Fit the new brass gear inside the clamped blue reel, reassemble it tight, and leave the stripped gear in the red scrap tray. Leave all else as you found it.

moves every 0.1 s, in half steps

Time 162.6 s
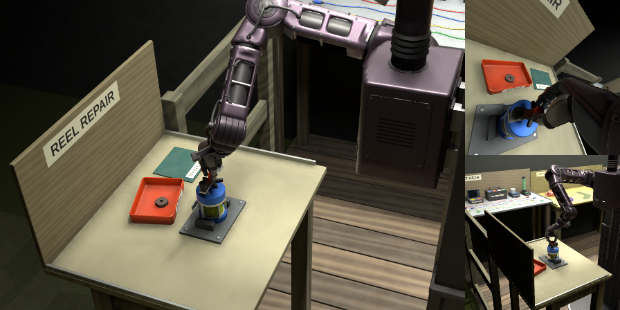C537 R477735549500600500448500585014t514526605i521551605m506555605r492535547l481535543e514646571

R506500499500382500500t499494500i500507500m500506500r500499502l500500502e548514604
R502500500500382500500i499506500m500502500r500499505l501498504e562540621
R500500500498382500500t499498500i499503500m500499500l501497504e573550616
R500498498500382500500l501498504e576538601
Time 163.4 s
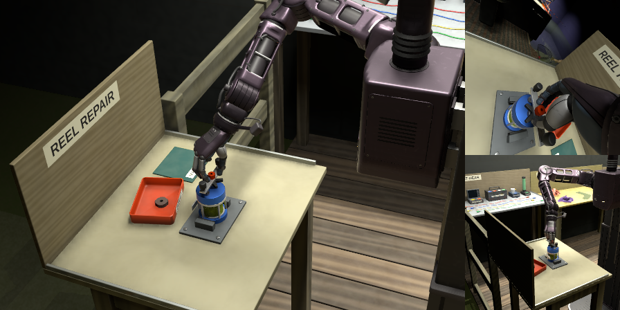C537 R478736549501600500415501447018t512524605i520555605m506555605r492534555l482533550e533651600

R496494498498458502500t500506500i500495500m500495500
R500496498498484502500t500504500i500495500m500495500
Rt500499500i500495500m500495500
R502500498500504500500i500495500m499500500e507516511
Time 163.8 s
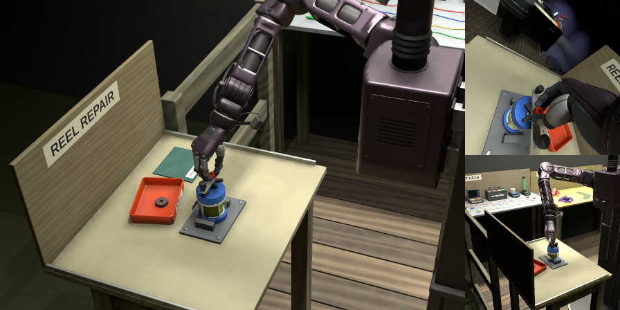C537 R477735549500600499422499438013t513525605i520550606m506551606r492534555l482533550e531646597

R502502498500518498500t500505499i500499500m499497499
R504502498502552498500t500511498i499498499m499496498r500500499l500500499e530578541
R502500500502586500500t501514496i499497498m500494497r500500497l501500498
R500498500502608502500t502513496i499495498m500492497
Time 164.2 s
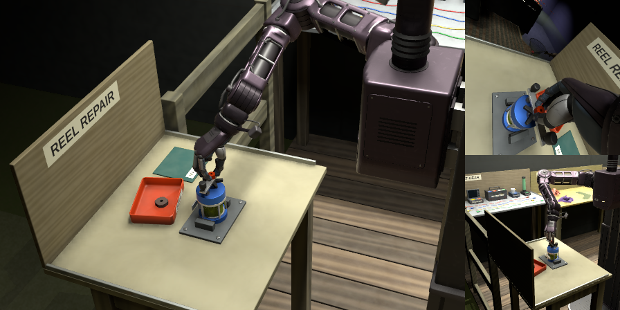C537 R478735549501600500403501474010t513529604i520550606m505552606r492534554l482533549e535658603

R498498498500616502500m500491496l501500498e474556478
R498498498500618502500i498493497r500500498l500500498e447522451
R500498498500618500500t500511496r500500498l500500498e427482425
R500498498502618500500
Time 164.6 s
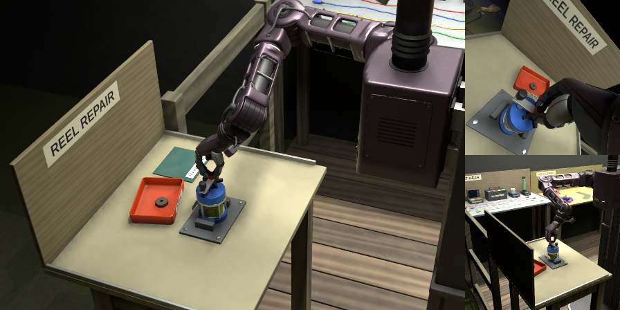C537 R477735549501600499415501552010t514528604i520550605m505552606r492534551l482533546e527664595

R502498498502616500500i499494498r500500498l500500498e418418377
R502496500504616500500e431416370
R502496500502614500500t500510497i499495498m500493497r500500498e451440382
R502496498502582500500t500504499i499498499m500497499r500501500e473472424
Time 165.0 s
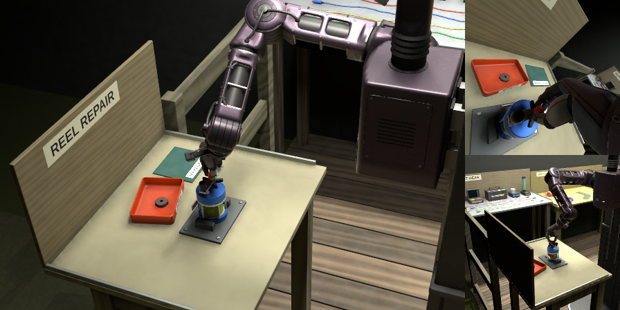C537 R477735549500600500476500597010t513528604i520549605m505552606r492533549l482533545e513650572

R504496498500534500500t500499500i500501500m500501500r500500501l500500501
R504498500500470500500t500497500i500503500m500502500
R504498500500420500500t500496500i500504500m500504500e517470527
R504498500500392500500t500495500i500506500m500505500r500500502l500500501e530476559
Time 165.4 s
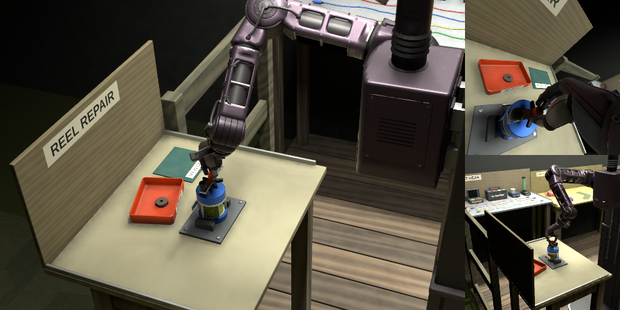C537 R477735549500600500451500587017t513524605i520553605m505555606r492533551l482533546e513646570

R504500498500384500500t500495500m500503500r500500503l501499502e543510594
R502500498498382500500t500498500e557538615
R502500498498382500500r500501503l500500501e572550620
R500498500498384500500r500500502l500500501e576546605
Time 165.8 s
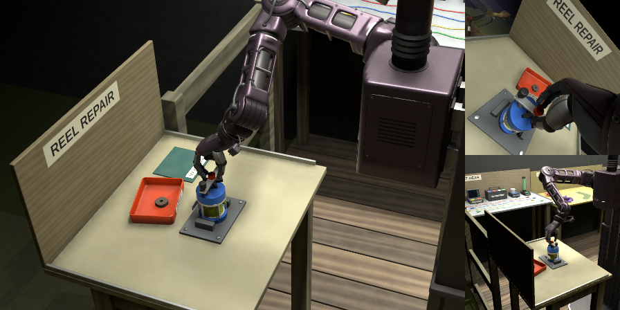C537 R477735549501600500403501525023t513521605i520557605m505557606r492534554l482532548e523651590

R500498500500384502500l500500501e570530582
R502500500500382502500l500500501e553504553
R502500496498384500500t499504500i500497500m500495499r499500501l500501502
R498498498496416500500t499505500i500496500m500494499e490446479
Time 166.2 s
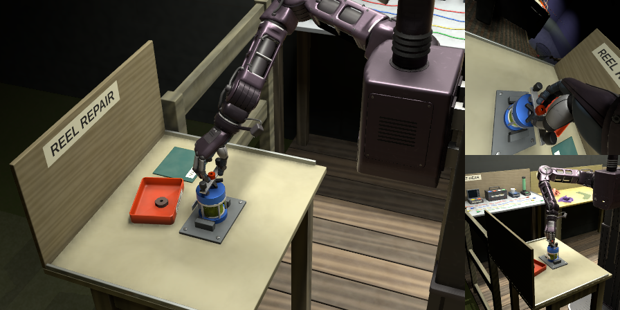C537 R478736549501600501414501449020t513523605i520556605m505555606r492533555l482533549e532651600

R494494499498454502500t500505500i500496500m500499499
R498496498498480502500t500505500i500495500m500501500
Rt501500500i500496500
R502500498500504500500t500500499i500495500e507514511
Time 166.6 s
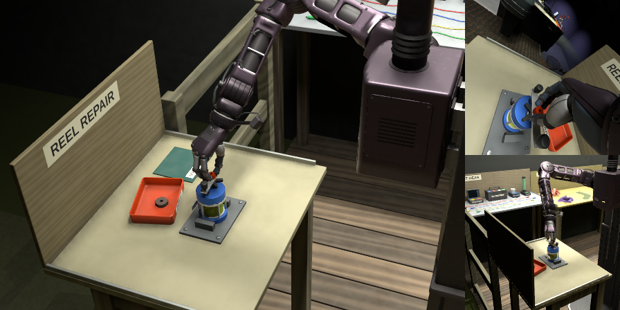C537 R477735549500600499422500438015t513526605i520551605m505555605r491534556l482533550e530645596

R500502496502514500500t500502499i500498500e517538527
R502502496502544498500t500507498i499498499m500498499r500500499l500500499
R502500498500578498500t500508499m500497499r500500497l500500498e530592539
R500498502500604502500
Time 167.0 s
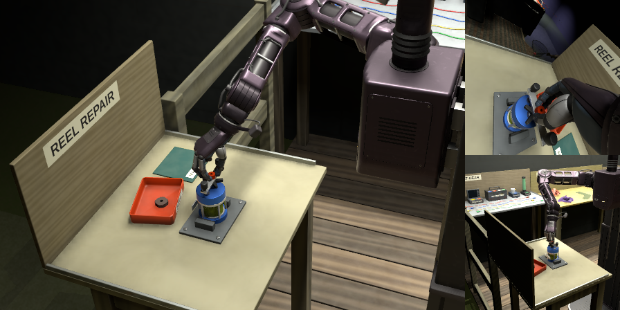C537 R478735549502600499404501470011t512528604i520550605m505554605r491534554l482533549e535657603

R498496500502614504500t501506499i499497499m500497499l501500498e478558482
R498498498502618502500t501507498i499495499m500496499r500500498l501501498e452528456
R498498498502618500500t501508497i499494498r500500498e429492428
R500500498500618500500t501510497r500500498l500500498
